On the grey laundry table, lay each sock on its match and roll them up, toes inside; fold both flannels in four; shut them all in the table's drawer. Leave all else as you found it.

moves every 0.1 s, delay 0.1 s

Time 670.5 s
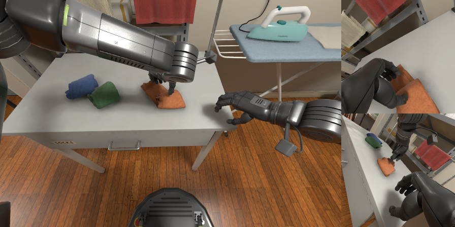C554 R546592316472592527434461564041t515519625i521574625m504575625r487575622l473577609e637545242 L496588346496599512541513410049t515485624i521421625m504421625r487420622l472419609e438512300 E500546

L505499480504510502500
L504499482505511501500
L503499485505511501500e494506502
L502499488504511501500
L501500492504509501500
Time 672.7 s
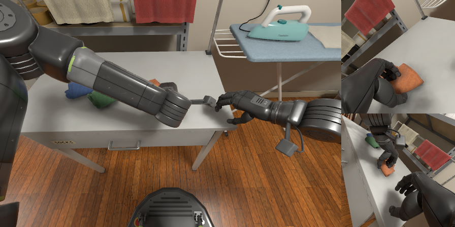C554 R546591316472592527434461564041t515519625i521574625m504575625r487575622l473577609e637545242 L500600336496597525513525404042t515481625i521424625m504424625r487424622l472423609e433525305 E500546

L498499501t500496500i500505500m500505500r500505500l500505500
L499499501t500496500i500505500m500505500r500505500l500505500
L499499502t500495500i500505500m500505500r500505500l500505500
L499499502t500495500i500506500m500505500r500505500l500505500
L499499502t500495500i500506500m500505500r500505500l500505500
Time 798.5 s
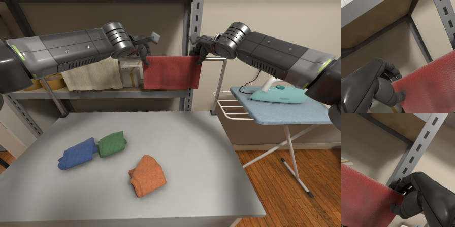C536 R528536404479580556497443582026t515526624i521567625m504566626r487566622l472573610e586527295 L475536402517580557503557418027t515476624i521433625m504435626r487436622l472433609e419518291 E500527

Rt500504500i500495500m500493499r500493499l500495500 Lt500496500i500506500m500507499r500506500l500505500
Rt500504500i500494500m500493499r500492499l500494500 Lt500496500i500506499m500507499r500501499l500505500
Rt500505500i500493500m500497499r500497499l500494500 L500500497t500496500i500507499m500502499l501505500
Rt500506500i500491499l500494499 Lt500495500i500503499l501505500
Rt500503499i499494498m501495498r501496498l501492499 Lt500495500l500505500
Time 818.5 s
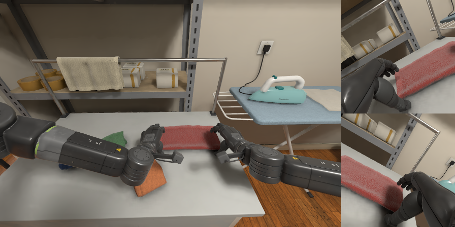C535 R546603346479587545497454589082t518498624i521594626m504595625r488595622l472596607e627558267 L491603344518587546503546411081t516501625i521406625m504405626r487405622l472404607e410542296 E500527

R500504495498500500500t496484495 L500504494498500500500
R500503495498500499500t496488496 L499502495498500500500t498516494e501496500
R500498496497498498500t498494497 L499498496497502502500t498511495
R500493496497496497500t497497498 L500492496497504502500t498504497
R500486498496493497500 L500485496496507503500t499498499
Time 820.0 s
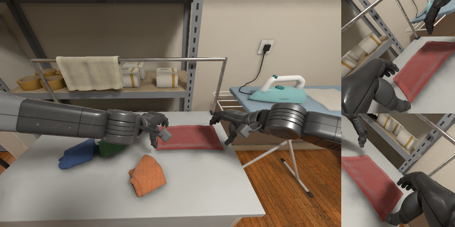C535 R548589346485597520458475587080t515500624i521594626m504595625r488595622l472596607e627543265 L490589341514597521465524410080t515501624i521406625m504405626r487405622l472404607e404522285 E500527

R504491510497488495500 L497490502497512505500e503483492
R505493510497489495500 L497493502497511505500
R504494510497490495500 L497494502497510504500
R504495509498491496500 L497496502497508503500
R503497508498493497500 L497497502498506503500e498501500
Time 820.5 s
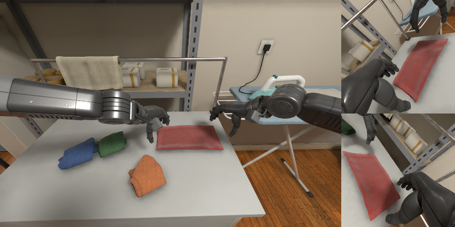C535 R550586351489599512441484579080t515500624i521594626m504595625r488595622l472596607e624540268 L489585342509599513447516416080t515501624i521406625m504405626r487405622l472404607e405515282 E500527

R502498505499496498500 L498498501499504502500
hold
hold
R500499499
hold
R498499501500498500500t500501500i500499500r500496500l500498501 L500500499500501500500t500496500i500504500m500504500r500504500l500504501
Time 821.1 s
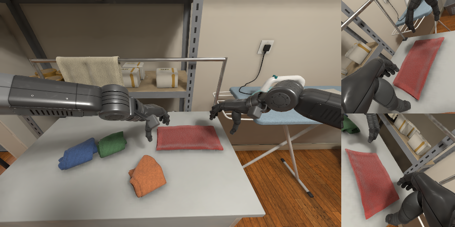C535 R551585353491599511437486576080t515500624i521594626m504595625r488595622l472596607e622540271 L488585343508599511443514419080t515501624i521406625m504405626r487405622l472404607e405515282 E500527

R496499505500496499500t500509501i500497501m500497501l500497501 L503500499500504500500t500492501m500501500
R494499508500494499500t500503500i500499500m500497500r500498500l500501500 L506500499500506500500t500498500i500502500m500501500r500502500l501500500
R492500510499493499500t500505500i500498500m500499500r500499500l500499501 L508500499500508501500t500496500i500503500m500501499r500501500l500500501
R491501511499491499500t500513500i500493500m500496500 L510500499499509501500t500488500i500507501m500504500
R490500512499490499500t500498500i500498500m500498500 L511500499499510501500t500499500i500501500m500501500
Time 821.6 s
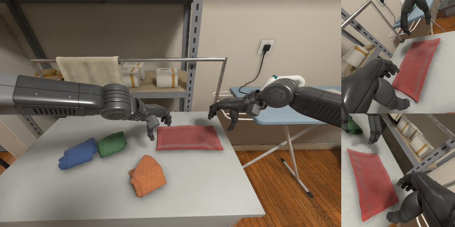C535 R550586356491599509431487572072t515505625i521592626m504592625r488592622l472595607e620540274 L490585343508599510438513423072t515496625i521410625m504408625r487409621l473406607e406516283 E500527

R489501513500489499500m500499500e485501517 L511501499499511501500t500505500i500498500m500501500
R488501513500489499500e483503519 L512502499500511501500
R487503513500489499500e481506521 L513502499499512500500i500498500
R486503512499488499500e481508519 L513503499499512501500
R485503512499487499500 L514503499499513501500
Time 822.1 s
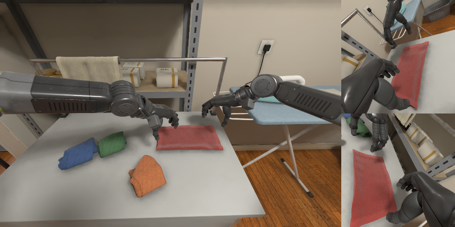C535 R545587362491599507419489558072t515503625i521590626m504590625r488591622l473591609e613542282 L496586343508599508425511435071t515496625i521410626m504410625r487409621l472408608e408519286 E500527

R484504510499487498500 L514504499500514501500
R483505508499487498500 L515504499499514501500
R483504507500487498500 L515505499499514501500
R482505505500486499500 L516505499499514501500
R481505503500486499500 L517506500499514501500e515518512
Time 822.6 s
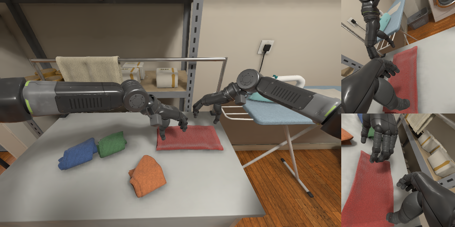C535 R537589367493600503408492539072t515503625i521590626m504590625r488591622l473591609e602545291 L504589343507600504412508453072t515497625i521410626m504410625r487409621l472408608e412528292 E500527

R479506501499486498500 L518506501500514502500e519516512
R476506501500487498500 L520507502500514502500e522516512
R475508500500487498500 L520508502500513502500
R474509500500487498500 L520509503499513502500
R477509500500488498500 L518509504500513502500
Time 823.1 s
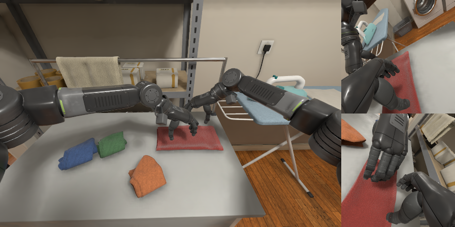C535 R527593368495600501402495518072t515503625i521590626m504590625r488591622l473591609e590548298 L513593344505600501403505475072t515497625i521410626m504410625r487409621l472408608e421536298 E500527

R481510499500488498500 L514510503500512501500
R487512499500489498500 L510511502500511501500
R492512499500491498500 L506513501500509501500
R496514499500494499500 L503515500500506501500
R499517498 L500517499
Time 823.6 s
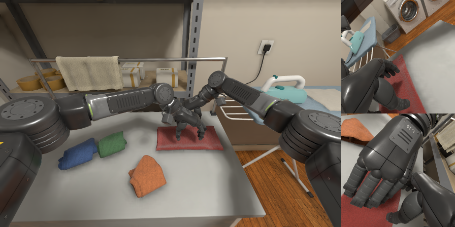C535 R519598368498600500400498499072t515503625i521590626m504590625r488591622l473591609e577552302 L519598345502600500400502494072t515497625i521410626m504410625r487409621l472408608e431544302 E500527

R499518498e496508501 L500518499
R500518499 L499518499
R499514499 L499514499e502506501
L499507499
hold
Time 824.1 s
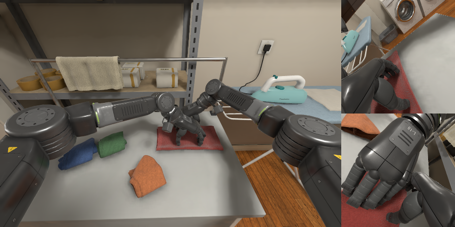C535 R519607368498600500400498496072t515503625i521590626m504590625r488591622l473591609e576555303 L519607345502600500400502496072t515497625i521410626m504410625r487409621l472408608e432549302 E500527

hold
Rt500501500i500501499
hold
R500501499 L500501499
R500502499 Lt500500499
L499502499
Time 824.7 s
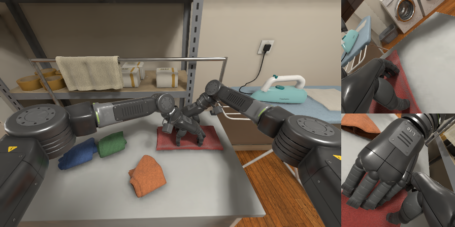C535 R519607368498600500400498496073t515503624i521591625m504590625r488591622l473591609e576556303 L519607346502600500400502496072t515497625i521410626m504410625r487409621l472408608e432549302 E500527

R500503499 L499502499m500499500
Ri500500501
hold
Li501500499
Rt500502500
Lt500500501
hold
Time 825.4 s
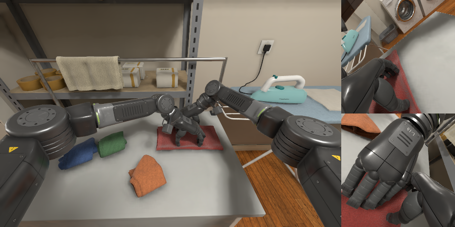C535 R519607369498600500400498496073t515503624i521590626m504590625r488591622l473591609e575556303 L519608346502600500400502496072t515497624i521409625m504410625r487409621l472408608e432549303 E500527

Rt500506500i500497499m500495500r500495500l499495501 Lt500493501i500508501m500505501r500505500l500508501
Rl499495501 L500502499t500495500m500505500
Rt500506500i500496500m500495500r500495500l500497500 Li500507501m500505500r500505500l500507500
R500503498t500506500i500494500m500495500r500495500 Lt500496500i500505500m500505500r500505500l500505500
Rt500506500i500494500m500495500r500495500l499503498 Lt500495500i500505500m500505500r500505500l500506500
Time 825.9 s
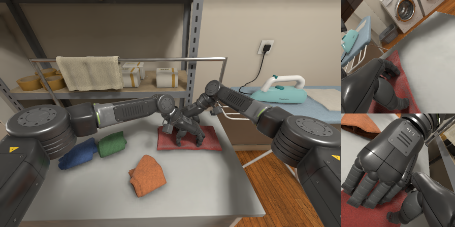C535 R519607369498600500400498496066t515505624i521587625m504586625r488586622l474583611e575556303 L519608346502600500400502496063t515494624i521417626m504415625r487415621l473417609e432549303 E500527

Rt500506500i500495500m500495500r500495500 Li500505500m500505500r500505500l500506500
Rt500507500i500495500m500495500r500495500l499508498 Lt500495500i500505500m500505500r500505500l500506500
Ri500495500m500495500r500495500 Lt501495500i500505500m500505500r500505500l500506500
Rt500506500i500495500m500495500r500495500 Lt501495500i500505500m500505500r500505500l500506500
Rt500506500i500495500m500496500r500495500 Lt501494500i500505500m500505500r500505500l500505500
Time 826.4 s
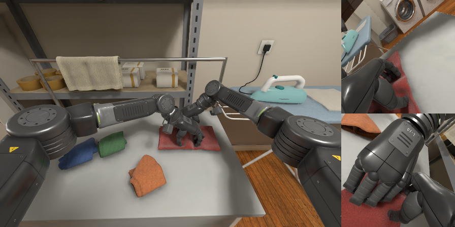C535 R519608368498600500400498496054t515510624i521579625m504579625r488577622l473589609e576556303 L519608346502600500400502496052t515490624i521423626m504422625r487423622l473427609e432549303 E500527

Ri500495500m500496500r500495500 Li500506500m500505500r500505500l500505500
Rt500506500i500495500m500496500r500495500 Lt500494500i500506500m500505500r500505500l500505500
Ri500495500m500496500r500495500 Lt500494500i500506500m500505500r500505500l500505500
Rt500505500i500495500m500496500r500495500 Lt500494500i500506500m500505500r500505500l500505500
Rt500505500i500495500m500496500r500495500 Lt500494500i500506500m500505500r500505500l500505500
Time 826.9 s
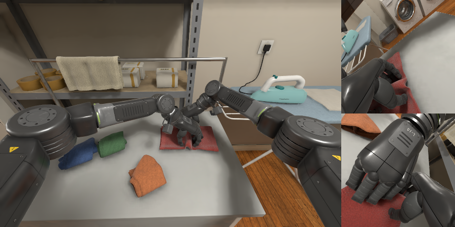C535 R519607368498600500400498496044t515514624i521573625m504573625r488569622l473590609e576556303 L520608346502600500400502496039t515484624i521431626m504429625r487431622l473435609e432549303 E500527

Ri500495500m500496501r500495500 Lt500494500i500506500m500505500r500505500l500505500
Rt500505501i500495500m500496501r500495500 Lt500494500i500507499m500505500r500505500l500505500
Ri500495500m500496500r500495500 Lt501494500i500507499m500505500r500505500l500505500
Rt500505500i500495500m500495500r500495500 Lt501494500i500506500m500505500r500505500l500505500
Rt500506500i500495500m500495500r500495500 Lt501493500i500505500m500505500r500505500l500505500
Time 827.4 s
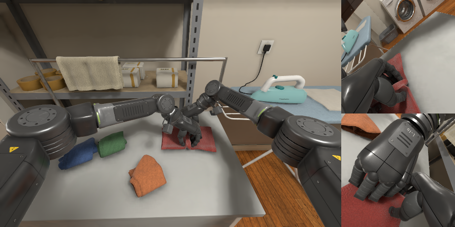C535 R519607369498600500400498496034t515518625i521567626m504566625r488562622l473590609e576556303 L520608346502600500400502496025t514478625i521439625m504437625r487439622l473443609e432549303 E500527

Rt500507500i500494500r500495500 Lt500493500i500506500m500505500r500505500l500505500
Ri500494500m500496500r500495500 Lt500492500i500508500m500505500r500505500l500505500
Rt500507500i500494500m500496501r500495500 Lt500497499i500508499m500506500r500506500l500504500
Rt500507499i500493499m500496500r500494500 Lt501497499m500506499r500506500
Rt500507499i500493499m500495500r500494500 Li500504498m500507499r500506499
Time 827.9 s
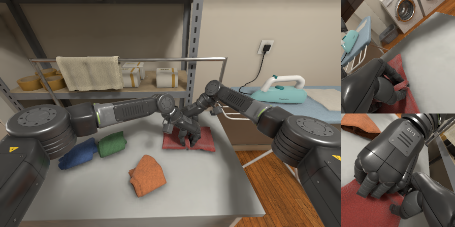C535 R519607369498600500400498496021t515524625i521559626m504559625r488554622l472590609e576556303 L520607346502600500400502496017t514476625i521444627m504443626r487447622l472450609e432549303 E500527

Rt500507499i500493499m500495500r500494499 Lm500507499r500506499
Rt500501500i500494500m500496501 Lm500507499
Ri500494499m500495500 Lm500507499
Ri500492499m500494500r500499500 Lt501490499i500504499m501503499
Ri500497499m500494499 Lt502482496i499509497m501504497
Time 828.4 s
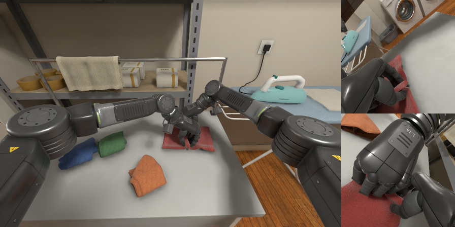C535 R518607368498600500400498496014t515524625i522553626m504553626r488548621l472590609e576556303 L520607346502600500400502496015t514477625i521445626m503448627r487451622l473451609e432549303 E500527

Rt500505499i499497499m500499499 Lt503475493i499513495m501507496
Rt500514497i499494498m500497498 Lt503474492i499514495
Rt501522494i499490496m500495497l500499500 Lt504476493
Rt502526493i499488495m501494497 Lr502505498
Rl500499500 Lt504476493i498513495m501508496
Rl500498501 Lt504475493
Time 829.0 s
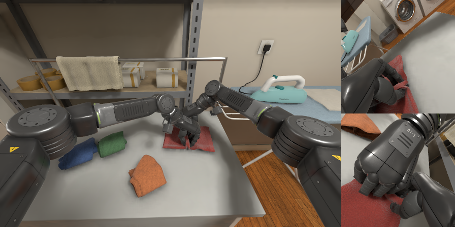C535 R518607368498600500400498496009t516527624i522550625m504551625r488547622l473589609e576556303 L520607346502600500400502496009t513472624i522447626m504448626r487451623l472450609e432549303 E500527

Lr501504498
Rl500499500 Li499514494m500509496
Rl500501500 Lt504475492
Rl500502499
hold
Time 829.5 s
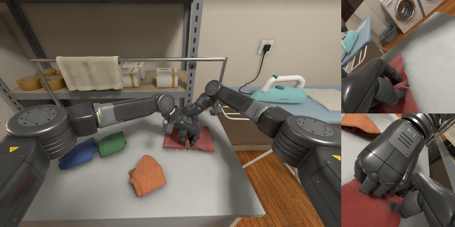C535 R518607368498600500400498496008t516527625i523550626m505551625r488547622l472587610e576556303 L520607346502600500400502496008t514471625i522448626m504449626r488451623l473450609e432549303 E500527

Li497514495
hold
Rm500493497 Lm500509496
Lt504474492i499514495m500510496
Rt501523493
Lt504473492
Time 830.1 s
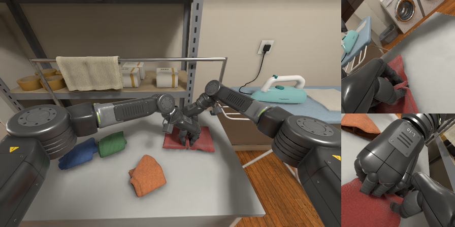C535 R518607368498600500400498496008t516527625i523550626m504551625r488547622l472586610e576556303 L520607346502600500400502497008t513472625i520449626m503450627r488451623l473450609e432549303 E500527

L498503499i499514494
hold
hold
Lt504472491
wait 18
R501500500 L498499499
R501495500 L498494499
R501490500 L498489499
R501485500t501523493 L499485498500500500500
R501481499t501523493i497487495m500492497 L499481498
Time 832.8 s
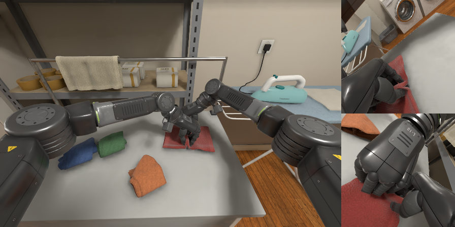C536 R518606368498600500400498496007t516528625i523550626m504551626r488547622l472587610e576555303 L519605346502600500400502497007t513472625i521448626m503450627r488451622l472450609e432548302 E500527

R501479499 L499480497
R501479499 L499479498
R501478499t501524492m501492496 L500479498e502488499
R501476499 L500477498
R501475498e496485500 L500476496
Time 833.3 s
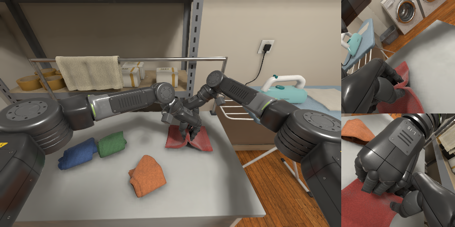C536 R519597368498600500400498496006t517528625i525549625m504550626r488547622l472587610e576551303 L519597345502600500400502497007t513472625i521448626m503450627r488451623l472450609e432544302 E500527

R502474497 L500475495
R502474496 L501474495
R503475495 L501476494
R503476495 L502477493
R504477494 L503478492
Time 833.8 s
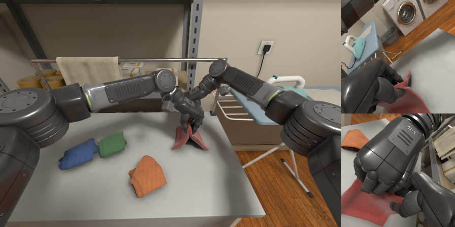C535 R519586367498600500400498496006t517528625i525549625m504550626r488547622l472587610e577545302 L520586344502600500400502497007t513472625i521448626m503450627r488451623l472450609e432538301 E500527

R504478492 L503478491
R506480490 L504481489
R506481489 L504482488e501487497
R507483488e512489494 L505483486
R507484487e513489493 L505485485
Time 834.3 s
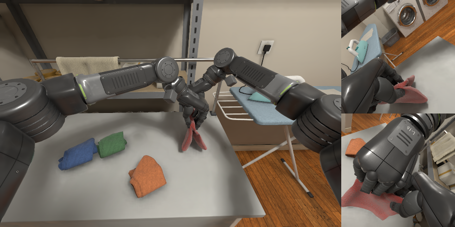C535 R521577363498600500400498496006t517528625i525549625m504550626r488547622l472588610e581541300 L522577341502600500400502497007t513472625i521448626m503450627r488451623l472450609e432533300 E500527

R507485486e513492494 L506487485
R507487486 L506488486
R506489488 L505490487
R505491490 L504491488
R503494493 L502494491
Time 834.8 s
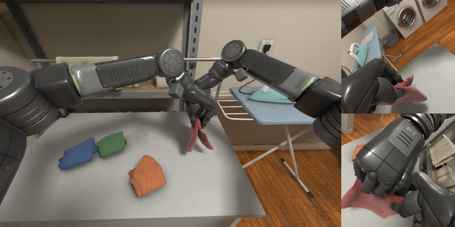C535 R524571358498600500400498496006t517528625i525549625m504550626r488547622l472588610e588537297 L525571335502600500400502497007t513471625i521448626m503450627r488451623l472450609e432528298 E500527

R502496496
hold
hold
hold
hold
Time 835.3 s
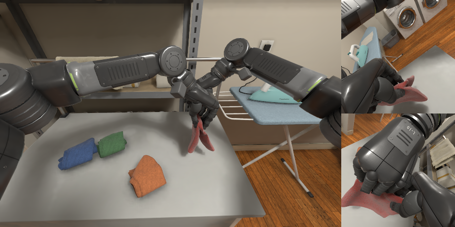C535 R525570356498600500400498496006t517528625i525549625m504550626r488547622l472588610e590537296 L526570333502600500400502497007t513471625i521448626m503450627r488451623l472450609e432527298 E500527

hold
hold
hold
hold
hold
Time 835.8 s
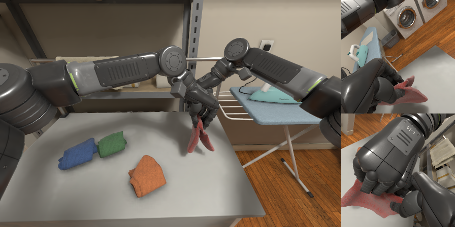C535 R525570356498600500400498496006t517528625i525549625m504550626r488547622l472588610e590537296 L526570333502600500400502497007t513471625i521448626m503450627r488451623l472450609e432527298 E500527

hold
hold
hold
hold
hold
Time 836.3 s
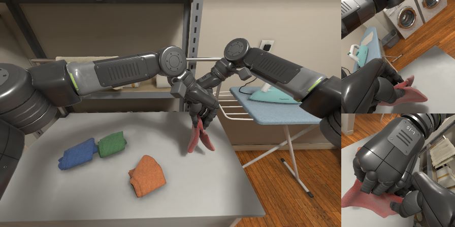C535 R525570356498600500400498496006t517528625i525549625m504550626r488547622l472588610e590537296 L526570333502600500400502497007t513471625i521448626m503450627r488451623l472450609e432527298 E500527

hold
hold
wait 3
R506498495500501499500 L505499494500500499500
R512498491500501498500 L511499490
R517498487500501497500 L517499485500501498500
